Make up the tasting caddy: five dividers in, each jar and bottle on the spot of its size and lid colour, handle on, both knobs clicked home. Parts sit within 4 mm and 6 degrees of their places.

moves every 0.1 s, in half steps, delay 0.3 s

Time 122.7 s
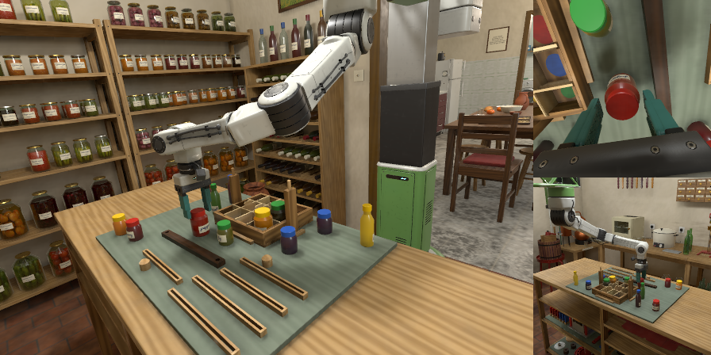C517 R443591460500600500426500433060e512516417

R500498500500500500460
R500498500500500500460
R500498500500500500460
R500500500500500500490
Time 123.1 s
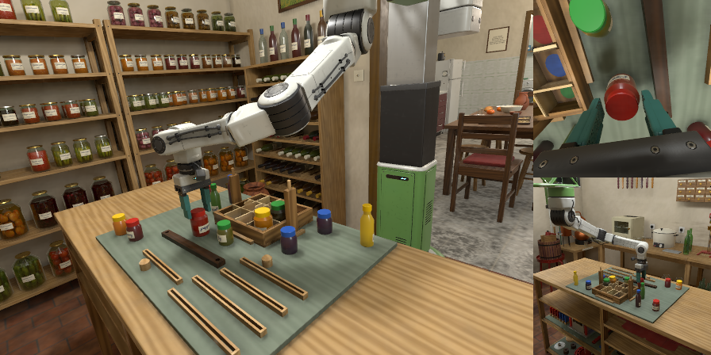C517 R443591460500600500426500433047e512516417

R500496500500500500490
R500482502500500500490e497486495
R502460501e495476489
R517432502e507468476
R536412504e520464464
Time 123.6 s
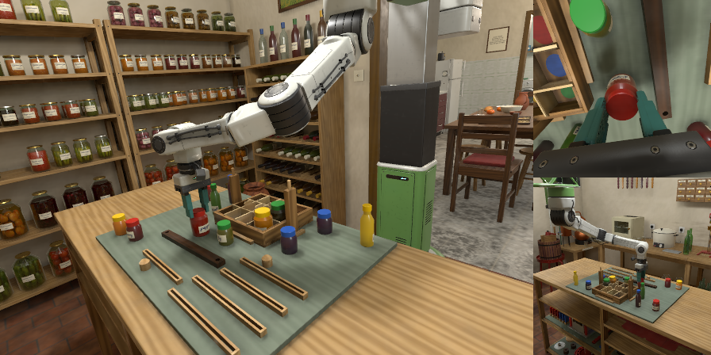C517 R443591460500600500426500433043e512515417

R559412504e531468460
R578426508e544476459
R593444509e552484461
R601458509e557490464
